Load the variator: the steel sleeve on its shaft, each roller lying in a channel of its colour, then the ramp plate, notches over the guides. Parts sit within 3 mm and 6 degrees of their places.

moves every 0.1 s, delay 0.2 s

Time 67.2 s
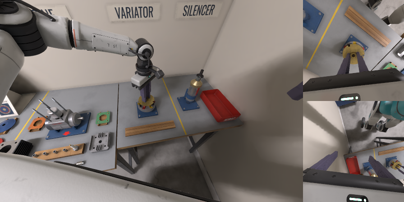C549 R597546288500600500402500519128e615488216 L489609345500600501442500418026e426518312 E511549

L500502499
L500503499500501500500
L500506500
L500508501
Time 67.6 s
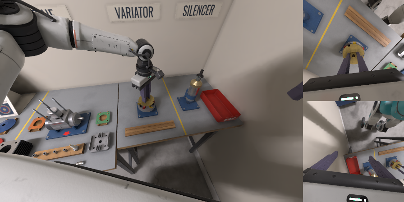C549 R597546288500600500402500519128e615488216 L489610345500600500442500418026e426518312 E511549

L501509500
L501508499
L500505500
hold
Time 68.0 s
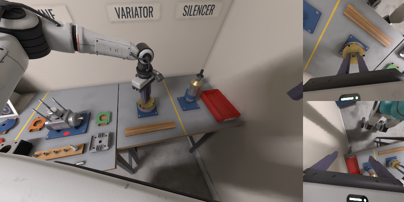C549 R597546288500600500402500519128e615488216 L489614345500600501442500419026e427520313 E511549

hold
hold
hold
hold
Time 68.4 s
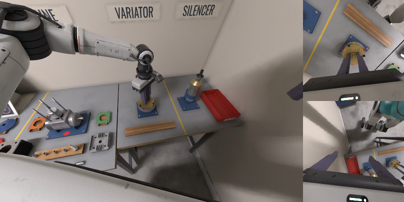C549 R597546288500600500402500519128e615488216 L489614345500600500442500419026e427520313 E511549

L500500500500500500511
hold
hold
hold
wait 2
